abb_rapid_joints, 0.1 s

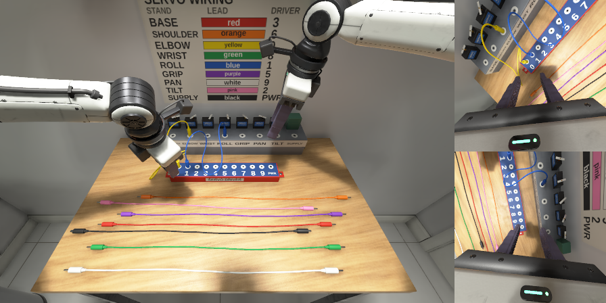R joints 108 30 -104 81 105 -76 -24, 566 -130 980, 14 14 -98, 95 -29 10, 53. L joints 104 38 -108 113 76 -78 35, 489 168 904, 32 9 -94, -62 -73 -28, 53. Torso joints 334. Base. Head 0 46. Camera 151 0 1305, 70 0 -72, 0 -100 0
T_ROB_R: MoveAbsJ [107.8,29.8,-104.0,80.9,104.8,-76.4,-24.3], vmax, fine, tool0;
T_ROB_R: g_MoveTo 53.3;
T_ROB_L: MoveAbsJ [103.5,38.2,-107.9,113.2,76.3,-77.6,35.3], vmax, fine, tool0;
T_ROB_L: g_MoveTo 52.7;
Set_torso [334.1];
Set_base [0.0,0.0,0.0];
Set_head [0.0,45.7];

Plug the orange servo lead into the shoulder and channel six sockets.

T_ROB_R: MoveAbsJ [109.6,30.3,-106.4,83.5,103.0,-81.5,-25.1], vmax, fine, tool0;
T_ROB_R: g_MoveTo 50.3;
T_ROB_L: MoveAbsJ [104.2,35.3,-109.0,109.5,80.7,-81.5,26.9], vmax, fine, tool0;
